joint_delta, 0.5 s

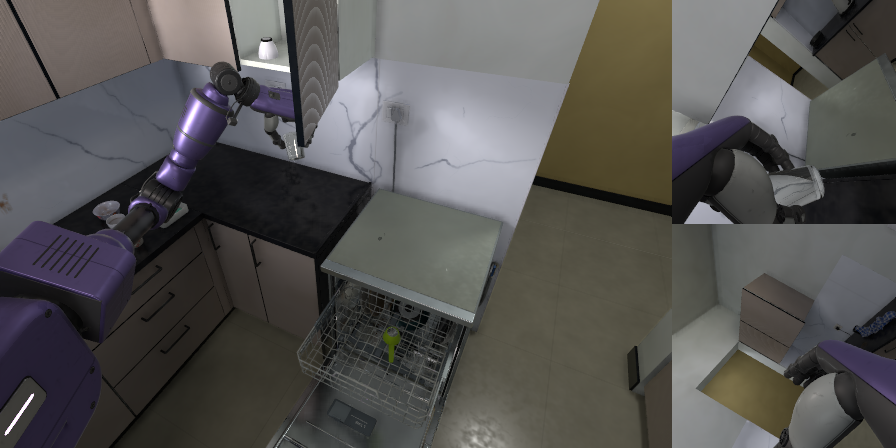R joints 38 33 -15 137 -133 48 -68, 652 -105 1442, 12 98 18, 99 -13 2, 168, tips 26 -19 216, 37 182 218, 7 183 219, -22 184 213, -49 181 180. L joints -23 69 81 91 62 -93 -25, 406 1125 1269, 6 34 -94, -97 -19 -13, 58, tips 27 -38 218, 42 -123 220, 11 -123 219, -18 -75 98, -39 -73 89. Torso joints 490. Camera 680 -138 1949, -8 76 -65, 100 8 -2

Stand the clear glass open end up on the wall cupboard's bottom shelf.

R502500500500500503502500t500500500 L494561598480452437357485t503471494i498516496m500512496r500500500l501500501 T499
